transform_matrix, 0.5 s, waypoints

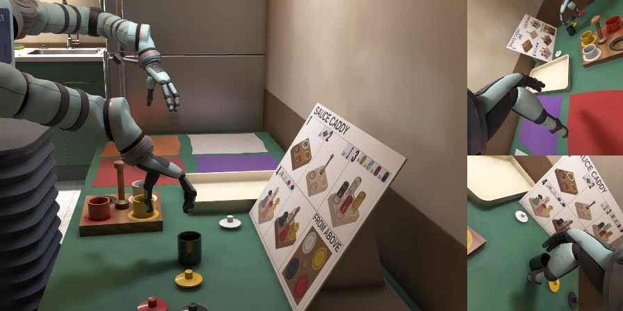R 479 -299 98, 0 -1 -100, 100 7 -1, 56, tips 13 5 105, 18 73 105, 4 74 106. L 439 173 201, 0 0 -100, -70 72 0, 81, tips 13 10 103, 18 -89 104, 3 -89 105. Base. Camera 531 -1219 483, 8 95 -29, 100 -8 1
right matrix: -0.067 0.998 -0.005 0.479 0.998 0.067 -0.006 -0.299 -0.006 -0.005 -1.000 0.098; gripper: 0.056; thumb: 0.013 0.005 0.105; index: 0.018 0.073 0.105; middle: 0.004 0.074 0.106
left matrix: -0.717 -0.698 0.004 0.439 -0.698 0.717 0.000 0.173 -0.003 -0.002 -1.000 0.201; gripper: 0.081; thumb: 0.013 0.010 0.103; index: 0.018 -0.089 0.104; middle: 0.003 -0.089 0.105
base: 0.000 0.000 0.000

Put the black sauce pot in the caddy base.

right matrix: -0.069 0.998 0.000 0.521 0.998 0.069 -0.006 -0.332 -0.006 0.000 -1.000 0.078; gripper: 0.057; index: 0.018 0.074 0.105
left matrix: -0.717 -0.698 0.003 0.438 -0.698 0.717 0.001 0.173 -0.003 -0.002 -1.000 0.202
